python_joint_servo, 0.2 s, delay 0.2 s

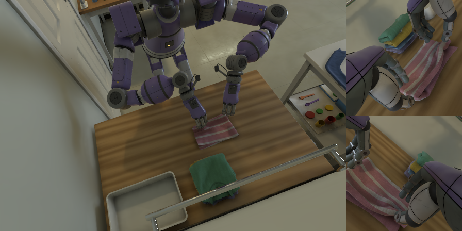R joints 90 30 -72 123 21 -89 69, 510 -11 69, 17 3 -99, 97 16 17, 26, tips 15 27 124, 21 67 125, 4 68 126, -12 68 121. L joints 105 63 -89 128 39 -48 52, 496 125 65, 15 -9 -98, -85 50 -18, 26, tips 15 -26 125, 21 -67 125, 4 -67 125, -12 -68 121. Torso joints 327. Base. Camera 900 -180 872, -50 6 -86, 32 94 -11
right.servo_j([1.567, 0.530, -1.254, 2.140, 0.361, -1.557, 1.208])
right.gripper.move(0.026)
right.move_thumb(0.015, 0.027, 0.124)
right.move_index(0.021, 0.067, 0.125)
right.move_middle(0.004, 0.068, 0.126)
right.move_ring(-0.012, 0.068, 0.121)
left.servo_j([1.834, 1.097, -1.552, 2.235, 0.680, -0.836, 0.899])
left.gripper.move(0.026)
left.move_thumb(0.015, -0.026, 0.125)
left.move_index(0.021, -0.067, 0.125)
left.move_middle(0.004, -0.067, 0.125)
left.move_ring(-0.012, -0.068, 0.121)
torso.move(0.327)
base.move(0.000, 0.000, 0.000)

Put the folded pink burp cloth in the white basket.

right.servo_j([1.576, 0.533, -1.250, 2.140, 0.388, -1.534, 1.174])
right.move_thumb(0.015, 0.026, 0.124)
right.move_index(0.021, 0.068, 0.125)
right.move_middle(0.004, 0.067, 0.126)
left.servo_j([1.841, 1.119, -1.550, 2.243, 0.698, -0.828, 0.884])
left.move_index(0.021, -0.068, 0.125)
